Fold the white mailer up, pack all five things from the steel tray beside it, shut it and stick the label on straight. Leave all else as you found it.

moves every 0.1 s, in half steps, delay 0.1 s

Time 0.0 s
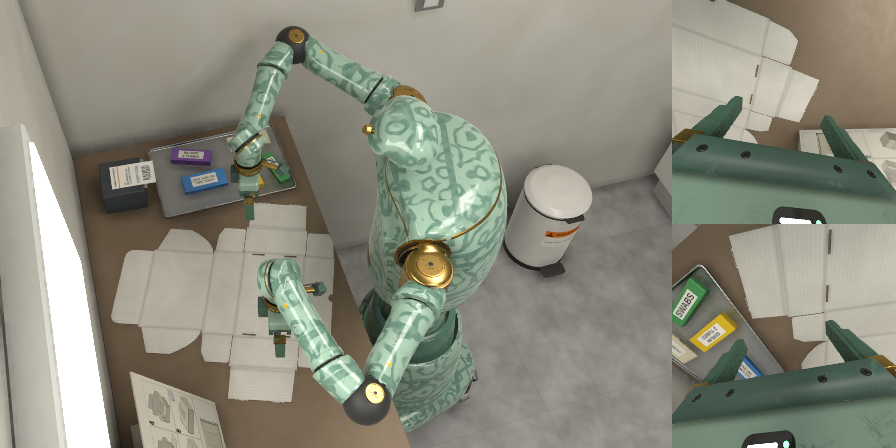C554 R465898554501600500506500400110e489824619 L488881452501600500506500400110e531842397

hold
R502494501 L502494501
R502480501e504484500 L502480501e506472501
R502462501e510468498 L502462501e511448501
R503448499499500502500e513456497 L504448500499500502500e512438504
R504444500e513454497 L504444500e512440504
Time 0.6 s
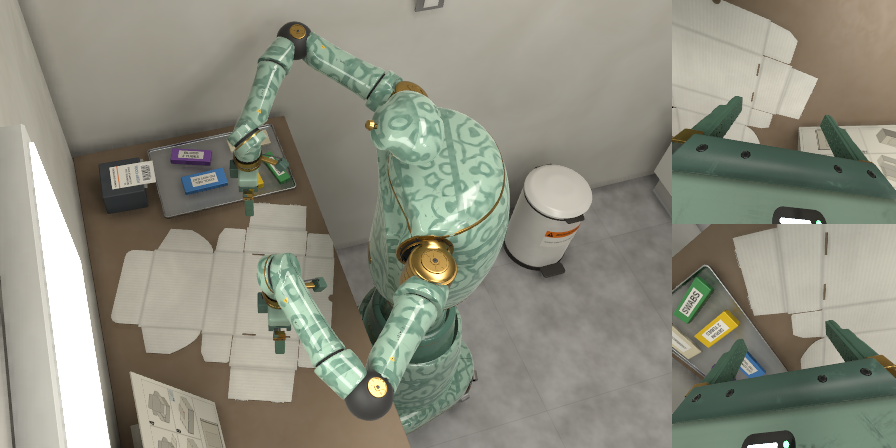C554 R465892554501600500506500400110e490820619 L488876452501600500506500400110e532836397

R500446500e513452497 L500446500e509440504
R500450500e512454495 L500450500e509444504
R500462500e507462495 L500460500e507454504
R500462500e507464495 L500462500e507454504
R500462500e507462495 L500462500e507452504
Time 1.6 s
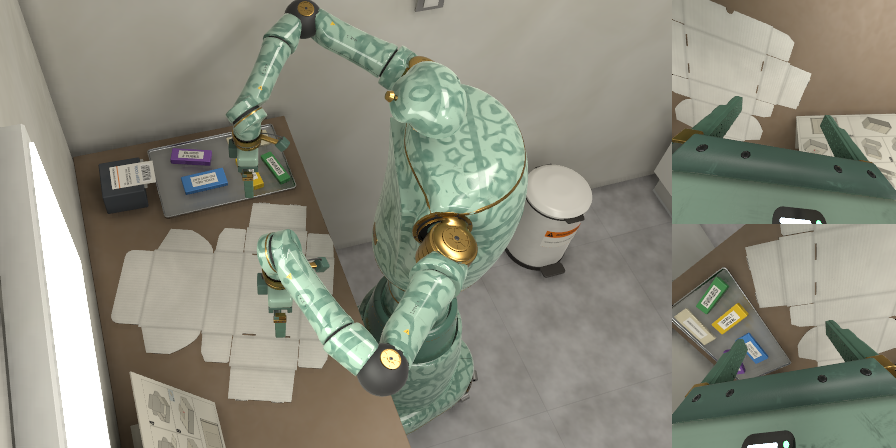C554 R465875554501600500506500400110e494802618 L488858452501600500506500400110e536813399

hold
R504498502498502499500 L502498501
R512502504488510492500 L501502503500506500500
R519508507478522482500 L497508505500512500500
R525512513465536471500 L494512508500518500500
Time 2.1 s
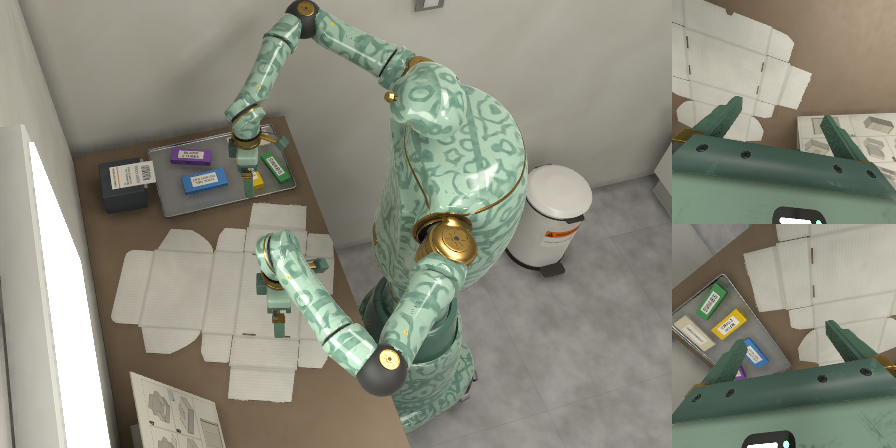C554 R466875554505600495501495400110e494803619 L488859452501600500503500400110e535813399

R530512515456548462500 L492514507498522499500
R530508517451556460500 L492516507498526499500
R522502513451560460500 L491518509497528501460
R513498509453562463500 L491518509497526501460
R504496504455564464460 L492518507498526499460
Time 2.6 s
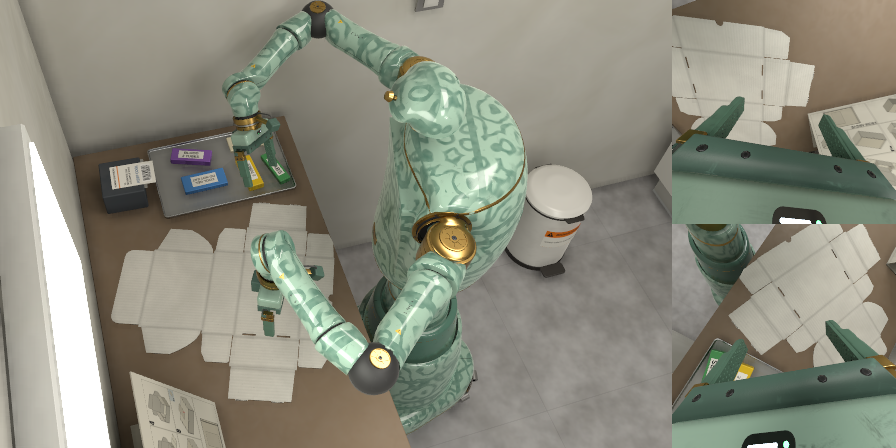C554 R472877558524584451450467420110e503819638 L486863454501600498482499402089e532815400

R497496501456566462460 L492518507500526500460
R490496497459566462460 L492518507500526500460
R484496492462566459460 L492518507498526499465
R479500487465566458460 L489518508498526499500
R479504485468566457470 L489518508498526499500
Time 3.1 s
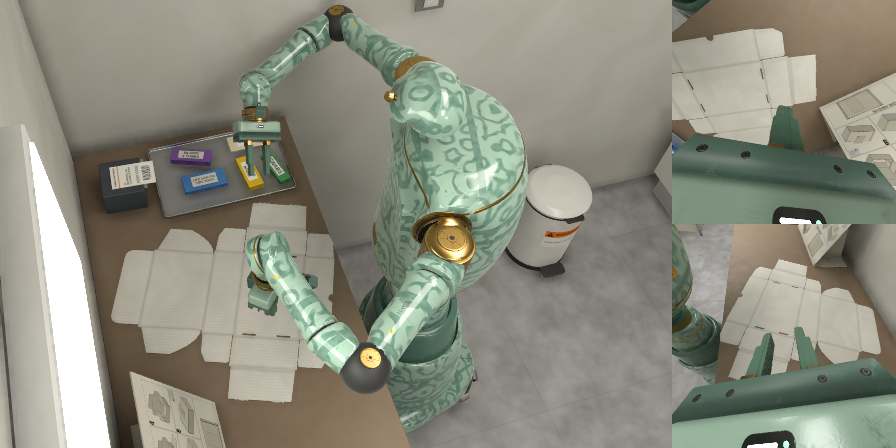C554 R470876557507554416406475476017e517832651 L483868456502600497459498409000e529819402

R479508485467566454500e529522514 L492518507500526500500
R480514486468564453500 L492516507500526500500
R480520490470564449500 L492518507498528499500
R484522492470564449500 L489518508498528499500
R484524496470562449500 L491518509498526499500
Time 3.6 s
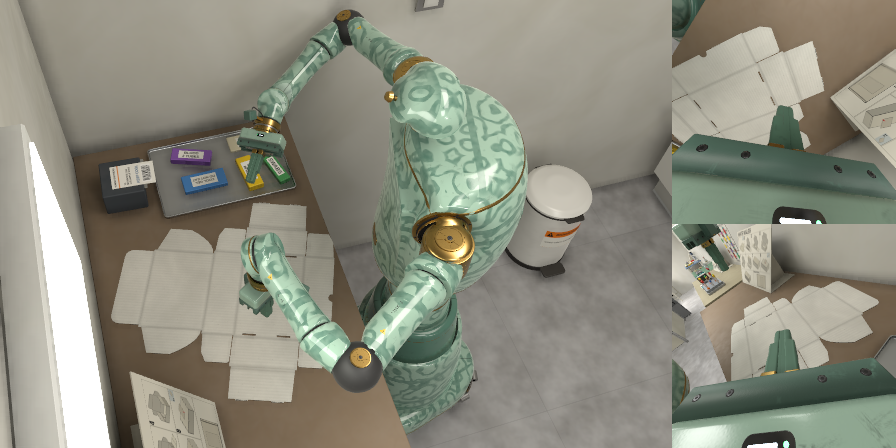C554 R464880554474535410408519534000e524838654 L481873458502600496438498422000e526822404

R484526501470562447500 L491516509500526500500
R484526505470562447500 L492518507500526500500
R481524511472562448500 L490518506498526499500
R480524517475562447500 L491518509498526499500
R478522522479562447500 L491518509498526499500
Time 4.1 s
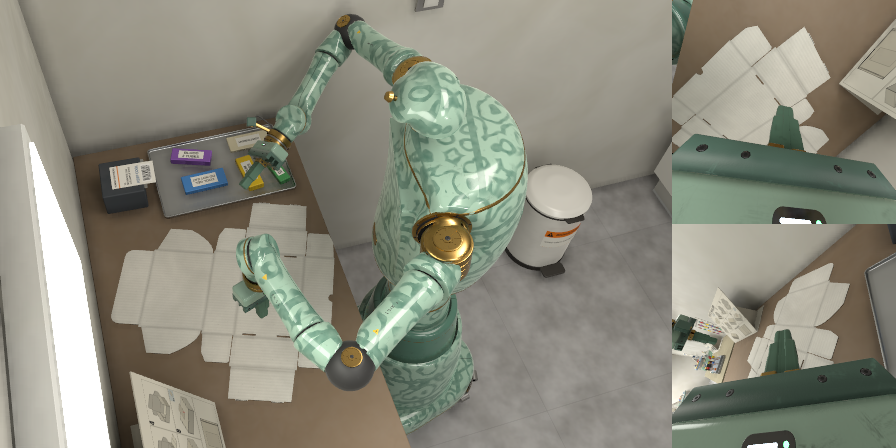C554 R459887555442534426458566563000e525841654 L478878460502600495421498439000e523826407

R481522524481562448500 L490518506499526502500
R488522523486560448500 L490518506499526502500
R496520522490556448500 L492518507498526499500
R504520522493552447500 L491518509498526499500
R513518520496548449500 L489518508498526499500
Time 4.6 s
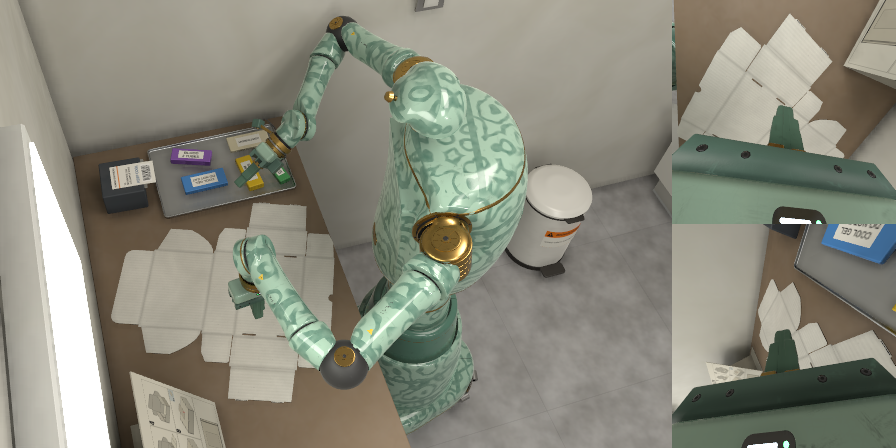C554 R456893562432558455528577557000e520841651 L475883462501600493409498459000e520830409

R525516517500546451500 L489518508500526500500
R532514516503542450500 L492518507500526500500
R542512519505542449500 L492518507498528499500
R547506521506542447500 L491518509498528499500
R553502524508542448500 L489518508498526499500
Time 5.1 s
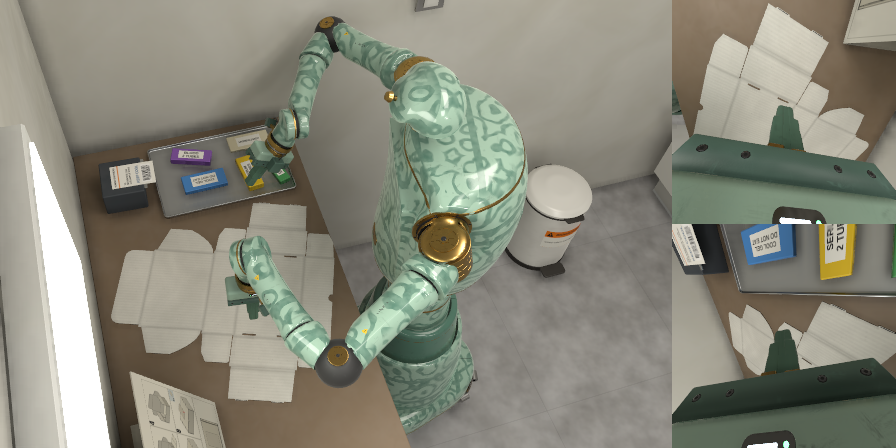C554 R464897567452586481577552537000e513837646 L473888464501600492402499483000e518835412

R557496529512544450500 L491518509500526500500
R559490534513548451500 L492518507500526500500
R557484538513552451500 L492516507499524502500
R548482533513546460500 L492514507497520501500
R537484525510534471500 L495510506498516499500
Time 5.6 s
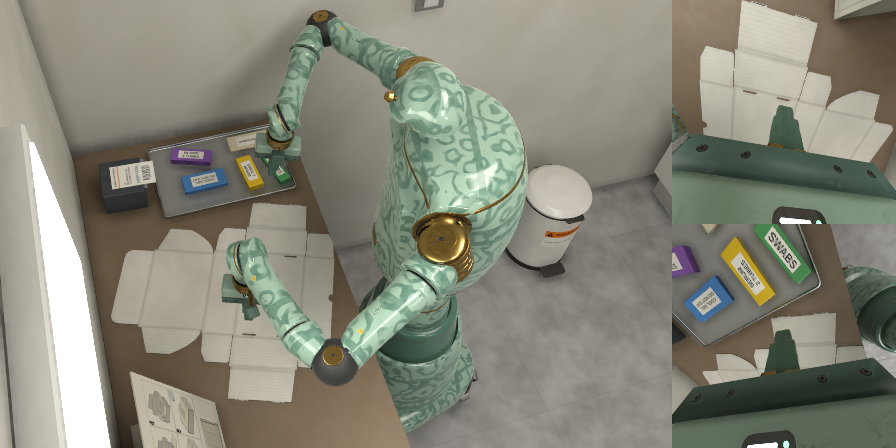C554 R478895576490599504600510501000e507829642 L470893466499600492400499505000e516839414

R519490512505520485500
L500500500
R500498500
hold
B500501500
B497506504
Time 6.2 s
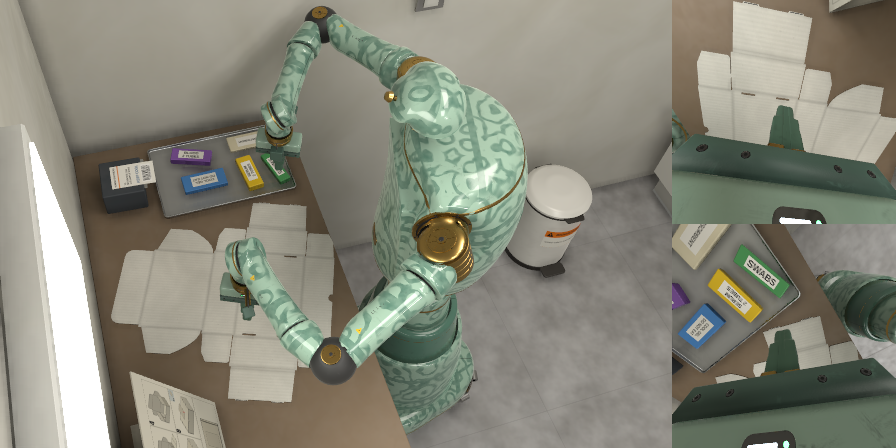C554 R482894579500600508599501489000e506826641 L469894467499600491401500511000e516840416

B492516511
B488526518
R506496492503500499500 B486530521
B486529520
R499500502500500500500 B489522515
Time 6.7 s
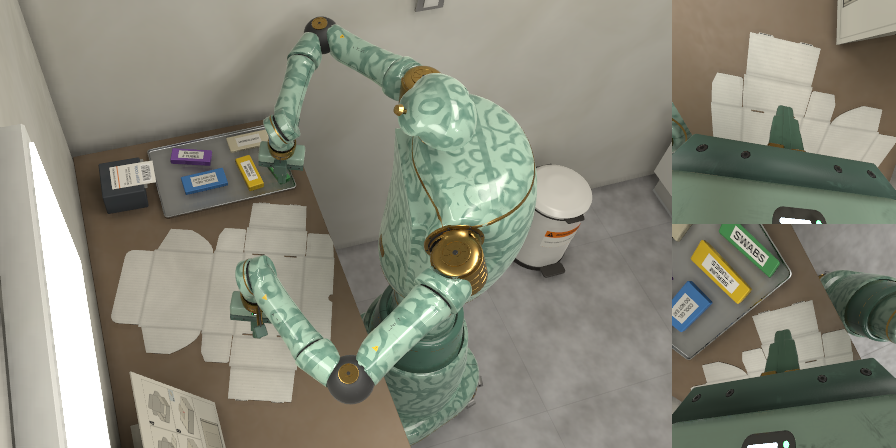C554 R485894565500600509600500493000e506825629 L477894453499600491400500506000e526840404

B494511508
hold
hold
hold
hold
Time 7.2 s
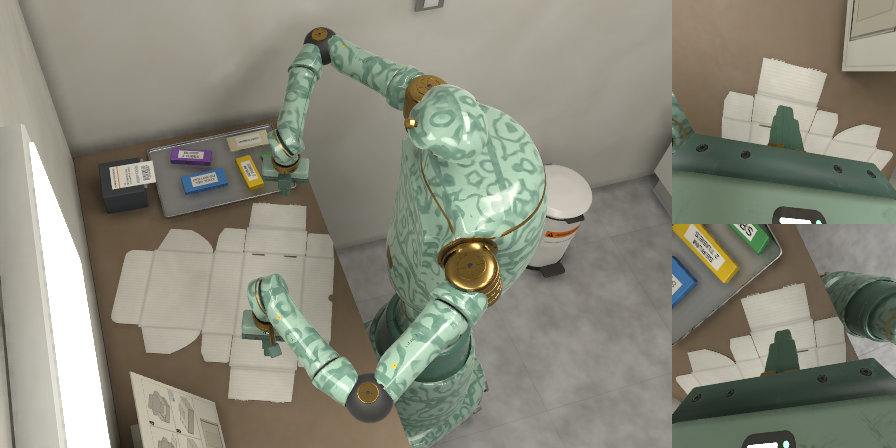C554 R487894557500600509600500496000e506825621 L482894445500600491400500503000e533840397

hold
hold
hold
hold
hold
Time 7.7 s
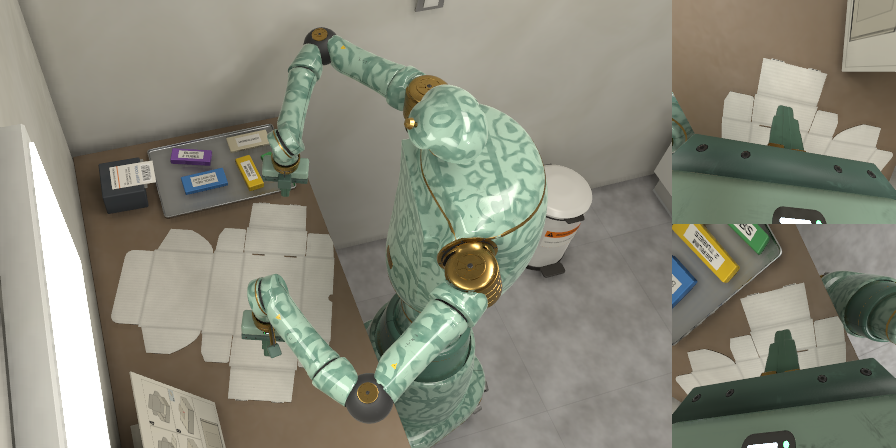C554 R487894557500600509600500496000e506825621 L483894445500600491400500503000e533840397

R513514497 L513514500
R526532497 L526532502
R541552494 L542554501
R553566493502500501500 L554566500
R558574491 L560574501498500499500
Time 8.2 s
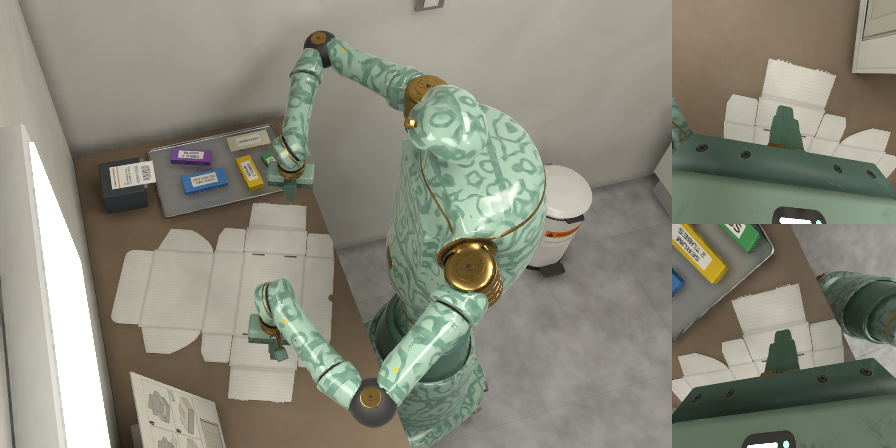C554 R491900556500600509600500496000e506829621 L487900445500600491400500503000e536844396

R558574491 L562576502
R558572491501500498500 L559574503
R555570492 L557570502499500502500
R547560492 L549558500
R534542495 L536542500
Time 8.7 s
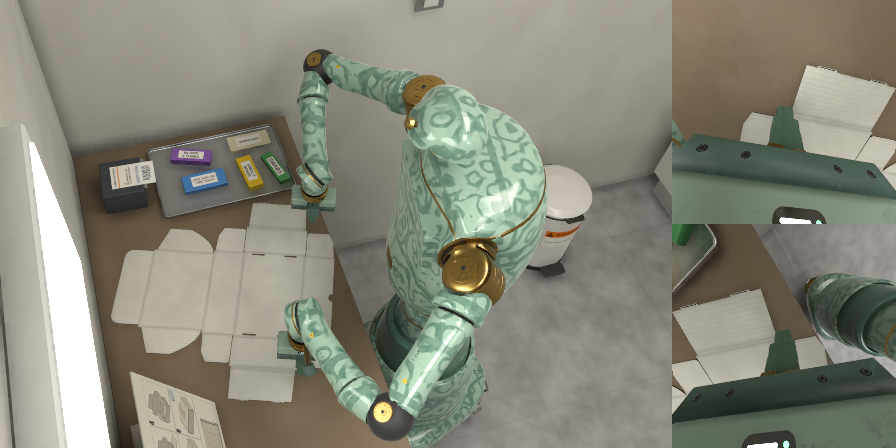C554 R507919554501599510600500496000e507842618 L503919446500599490400500503000e545853393

R519530498 L518530500
R506520501 L506522501
R500510500
hold
L502512501499500497500
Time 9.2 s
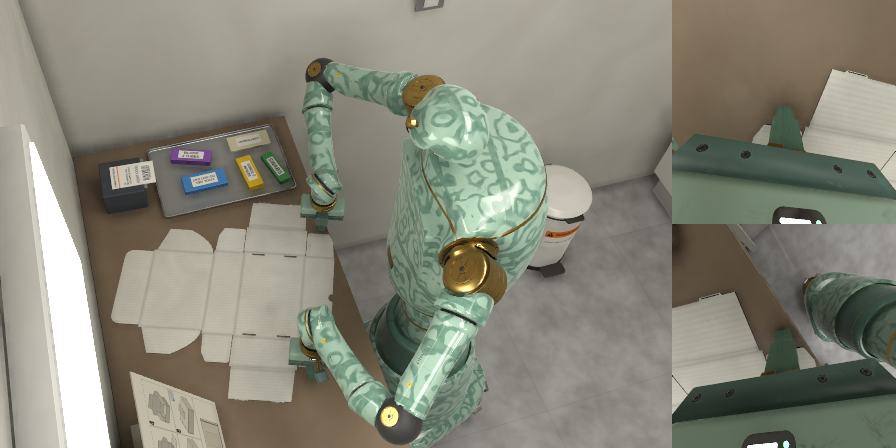C554 R511926554500600510600500496000e507846616 L507926446499599490400499503000e548856393

hold
hold
R500506500 L502506501
R501502498 L502504501
R502500492 L502502510
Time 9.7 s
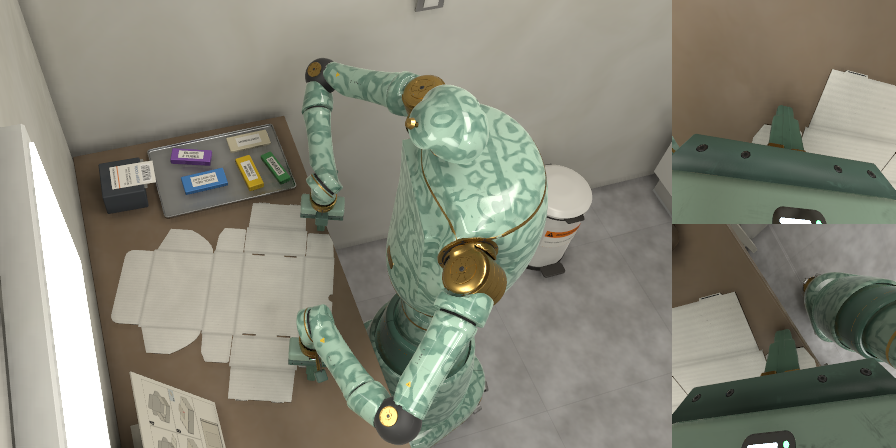C554 R511926554500600510600500496000e507846616 L507926446500599489400500503000e548856393

R500500482 L504502520
R500500478 L503502526
R497502479 L501504525
R497502487 L500504518
L501504516
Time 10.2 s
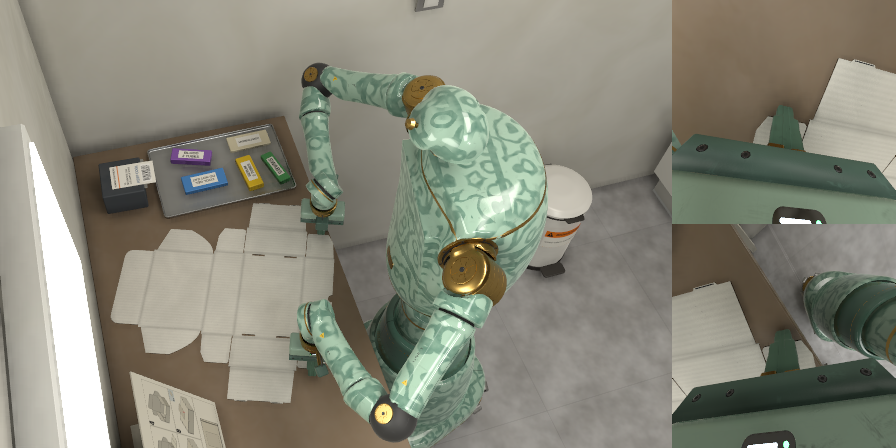C554 R511926550500599511600500496000e505847613 L508926449500599488400500503000e546857395

hold
hold
R498498490500498500500 L501500512504500500500
R496494489 L504496511502500501500
R492490489499494502500 L513492509502496501500
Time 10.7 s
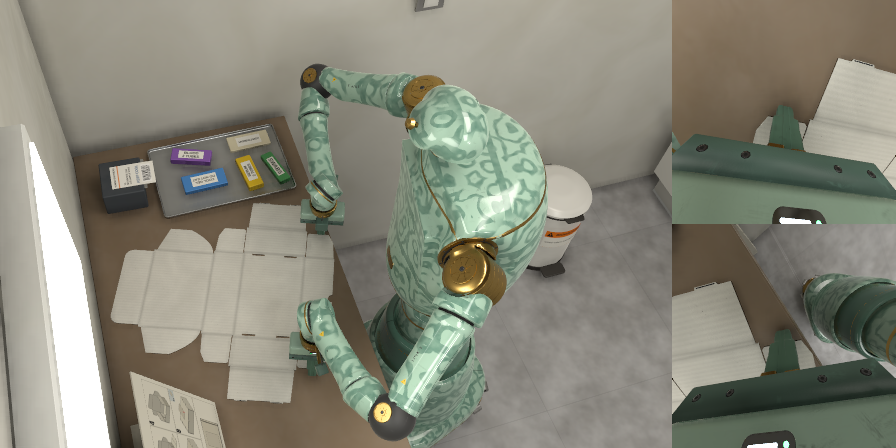C554 R511925550501599513600500497000e505847612 L508926449500599487400500503000e545857395

R489488490497490501500 L527490509504490500500
R486492488497484501500 L538494508504484500500
R479496487496482500500 L545498509504482500500
R479500487496482500500 L544502511505482498500
R484502487496486500500 L534504512505486498500
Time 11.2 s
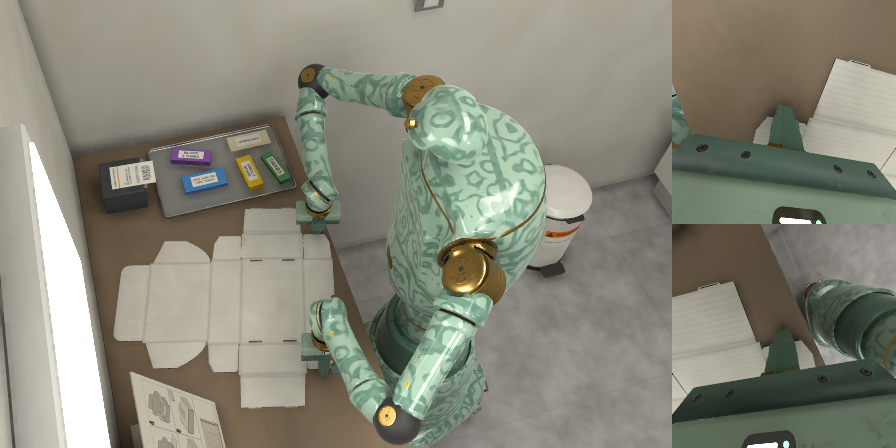C554 R507924550499599514600500508000e503846610 L516924448500599486400499492000e548857393

R492506489 L521508513
R498508490496496500500 L508510511
R503506490
hold
hold
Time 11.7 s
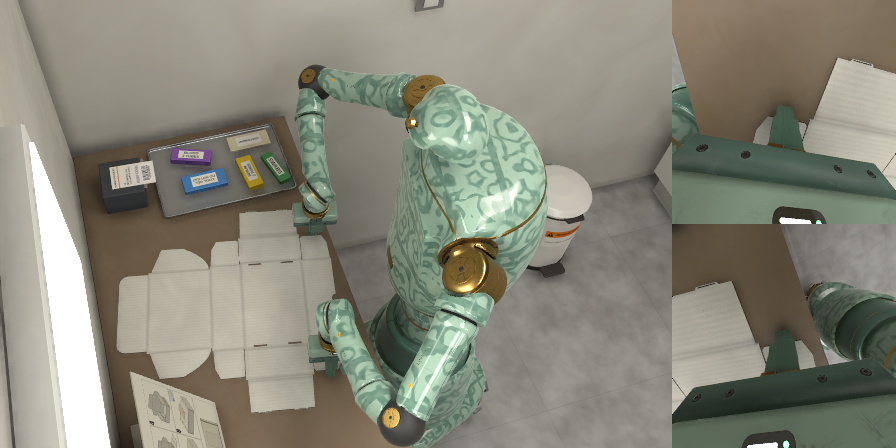C554 R505926549498599514599500513000e503846610 L519926448501599486401499487000e550857392

R501500489 L499502511
R501494489498502499500 L497496510501500498500
R502482487511502501500 L496484512488500496500
R503472486526500502500 L497472514475500496500
R504466484532500503500 L498466517469500496500
R503466481531500504500 L498468521470500496500
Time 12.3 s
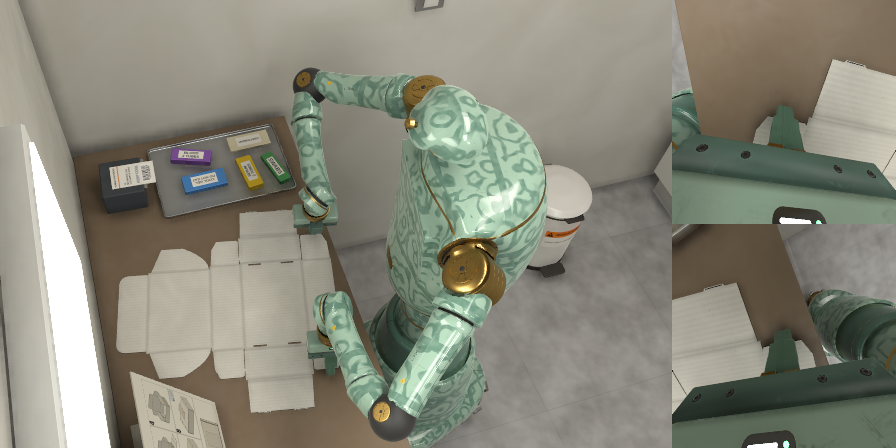C554 R506923549497597525599500512000e499844603 L519923448503597475401500487000e543856396

R502468479527500504500 L497468523472500497500
R501474480519500503500 L496472521480500499500
R500488496500500500500 L496488507500500500500
R498506513483498498500 L500506491520500501500e548524461
R499528520470500496500 L503528481530500502500
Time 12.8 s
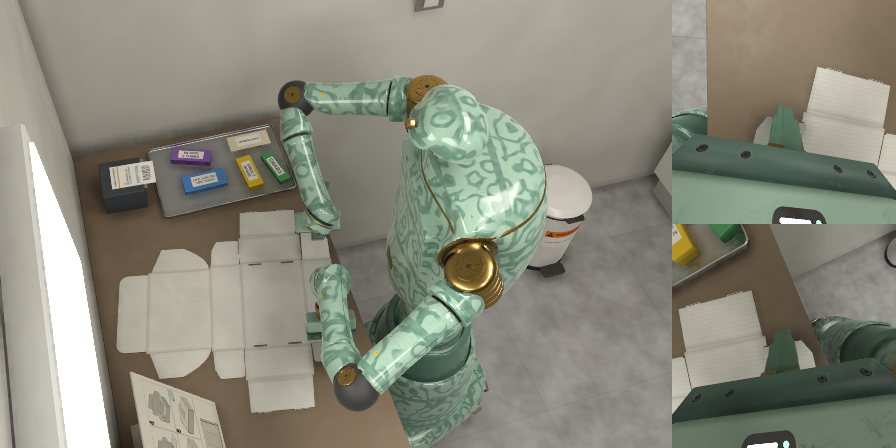C554 R506916547494589545599500512000e492836586 L518916450506589454401500488000e528850406

R500542518466500496500 L503542481531500504500
R500540509472500497500 L500540491527500504500
R498528499480498499500 L499528502520500505500
R499512488 L497514510
R503500486 L499502515
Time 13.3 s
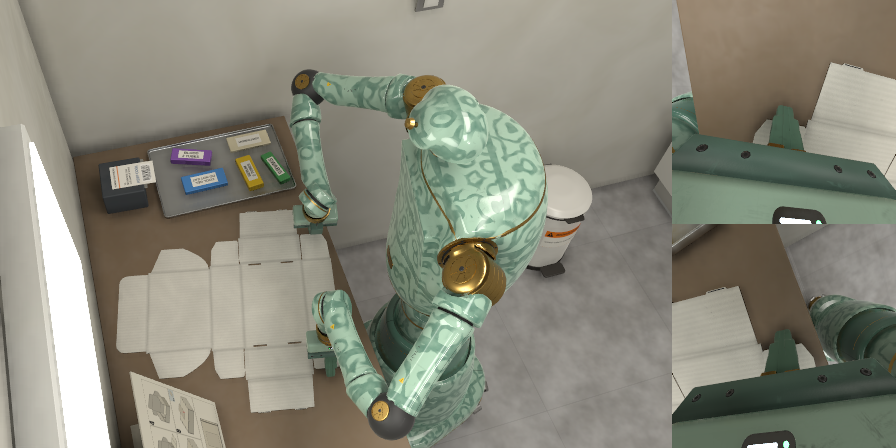C554 R505924550497597524599500513000e500845604 L519924448503597476401500487000e546859395

R504486484 L498484517
R503472481 L499470520504500500500
R504462475494500499500 L498462526
R504456469492500498500 L499458533509500500500
R507454459487500498500 L496456543513500500500
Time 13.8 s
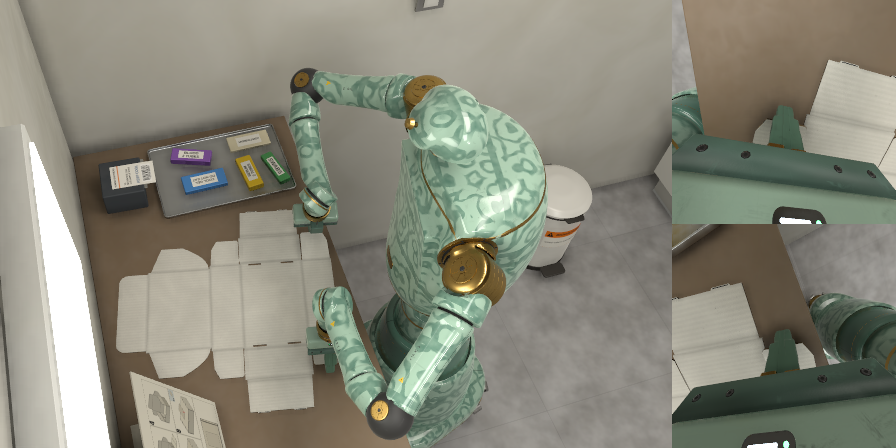C554 R505920548497597524599500513000e498842603 L518920449503597476401500487000e544857396

R508456448483500498500 L496456554517500502500
R509464433479500498500e494500486 L495464569521500502500
R510472422475500496500 L493474581525500504500
R510488418475500496500 L492488583525500504500e484526532
R510504418477498497500 L492504583523502503500e488538537
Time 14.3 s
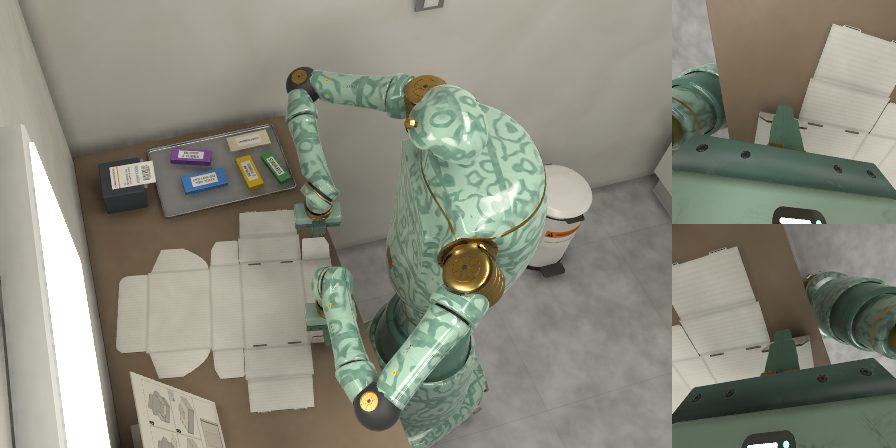C554 R507909534498600510599500512000e496839599 L516910463501600490401500487000e537854399

R510522427481498497500 L492522574520502501500e495546538
R508536439483500498500 L494538562517500502500
R505550458485500499500 L496550543514500503500
R504554475487500500500 L496552525513500504500
R503548490487500498500 L500548509513500502500
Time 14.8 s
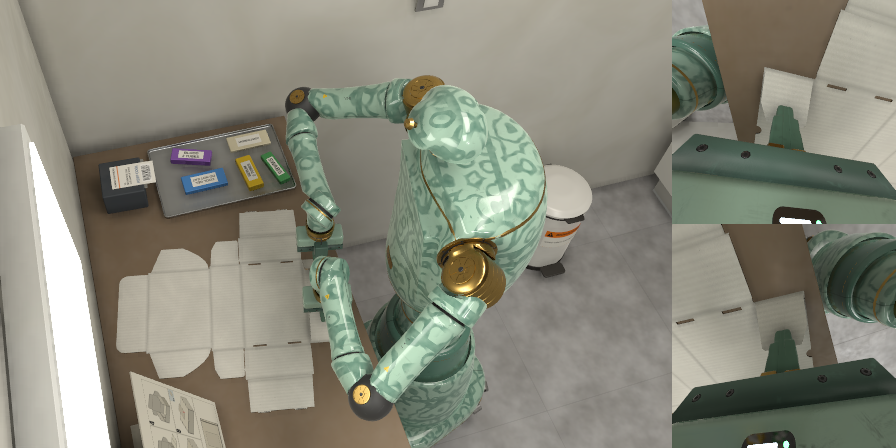C554 R509916517501600493599500513000e497849591 L514916480500600507401500488000e537865408

R501536498489500499500 L500538500511500501500
R498520504 L500520496
R500502504 L502500496
R501468507504500500500 L502470492496500500500
R497434510506500501500 L499436488491500500500
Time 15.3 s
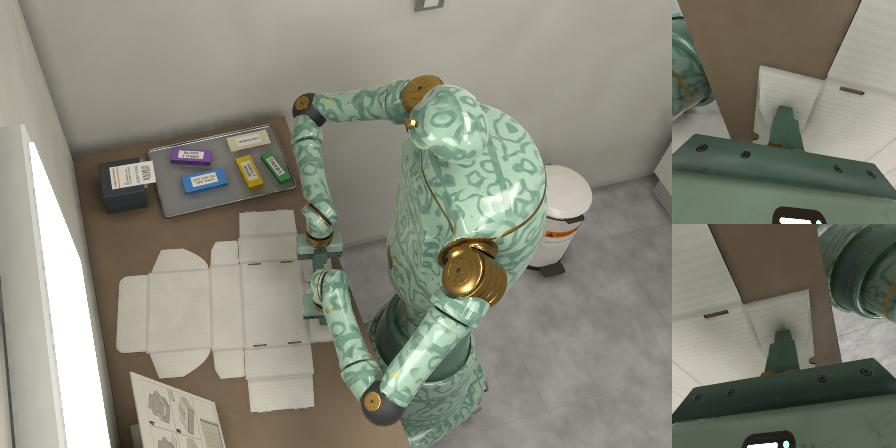C554 R510923516502599486599500513000e500855594 L514923482498599514401500488000e542870407

R482412513506500501500 L487412482
R465412521506500501500 L472412475494500499500
R447438530509500500500 L455438460492500498500
R431468539509500500500 L440468445490500497500
R417492550509500500500 L428490433490500497500
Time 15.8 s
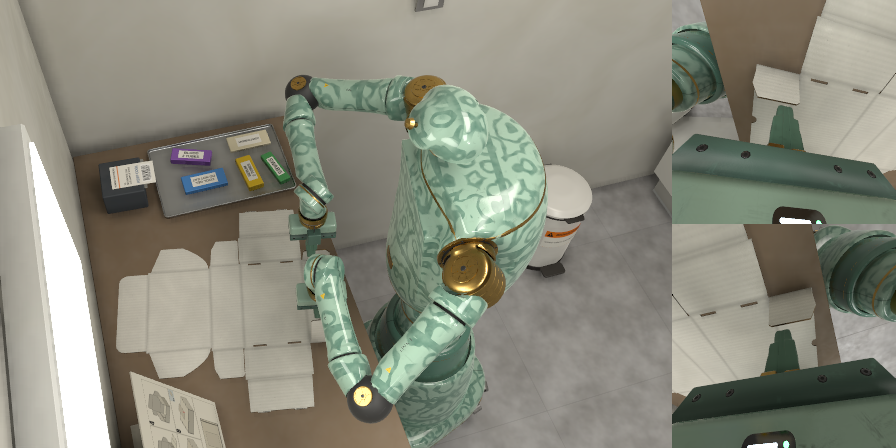C554 R503905520501600492599500513000e496841596 L509905476499600508401500488000e534857403

R411504554511500501500 L424504429491500500500e506492487
R407510556511500501500 L423510426491500500500e506498492
R407510556510500503500 L422510423489500499500e501496498
R407510556510500503500 L420508422489500499500
R410512556510502503500 L423512426490498502500
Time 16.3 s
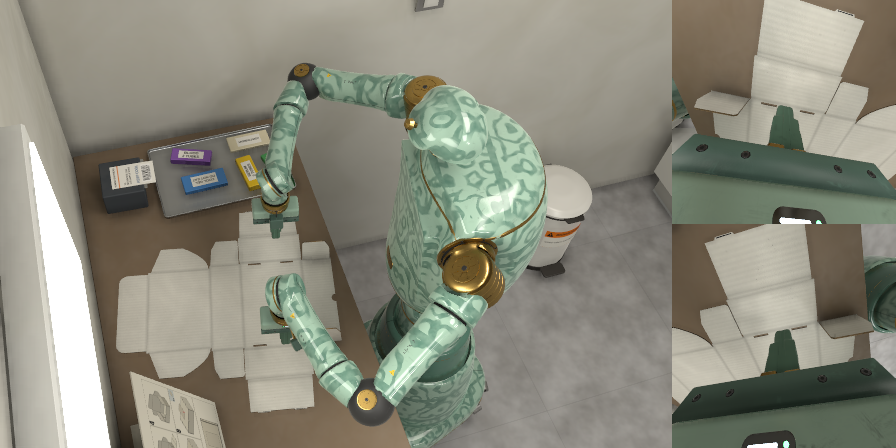C554 R479906534500600500599499513000e497838603 L489906457501600500401501488000e535853401

R411522549510502503500 L426522434490498502500
R415536540510500503500 L426534443491500500500
R422554530508500502500 L429554454491500500500
R430566519505500503500 L436566466493500501500
R445562511 L449562477
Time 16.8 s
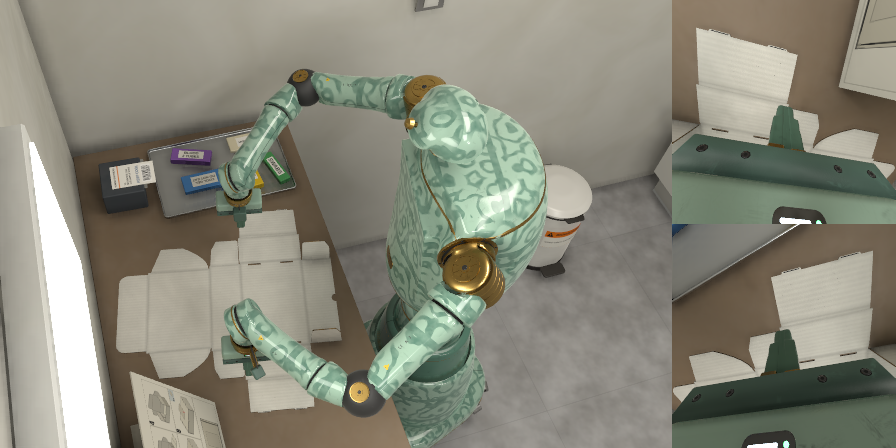C554 R457914545500600508599499512000e496841598 L470914440502600493401501487000e530855407

R462548505503500504500 L463548484496502503500
R481534502 L481532493
R494524499 L494524499498500504500
R501512498
hold
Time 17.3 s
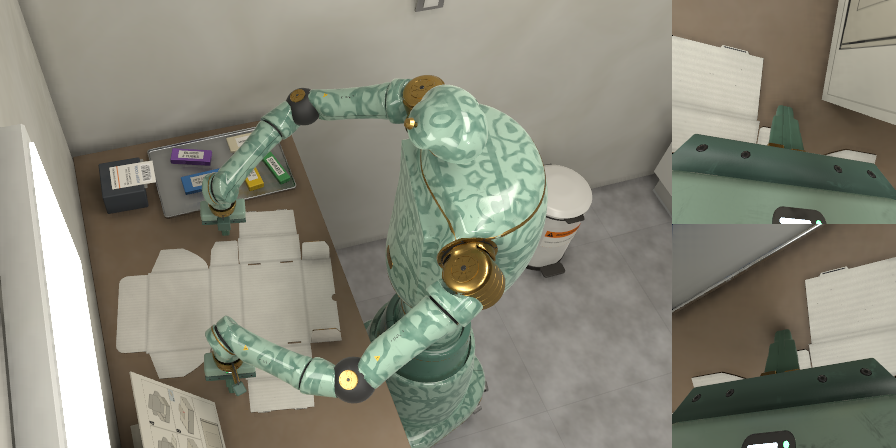C554 R448926547499599510599500512000e496848590 L462926436502599490401501488000e527859415

R501502498
hold
L502504501
R501504498 L502506501
R501508498 L502508501
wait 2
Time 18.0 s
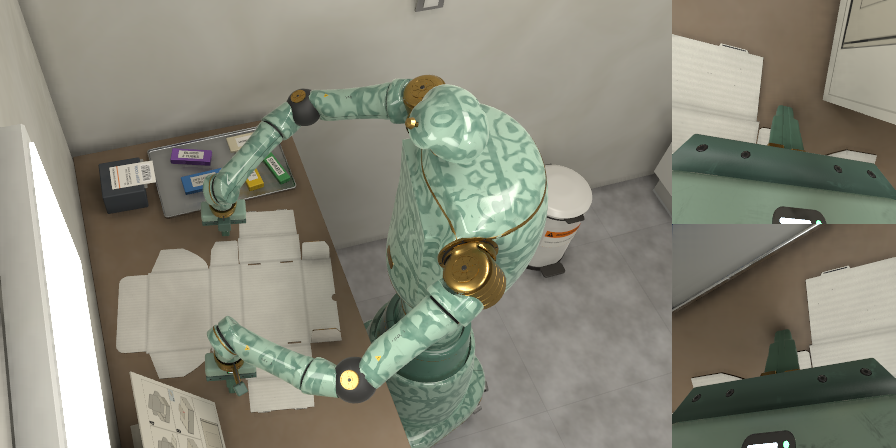C554 R448926547498599510599500512000e496848590 L462926437501599490401499487000e527859415

R498504486 L493506514
R496500473 L488502528
R495500466 L487504536
R497502474 L490504529
L495504520
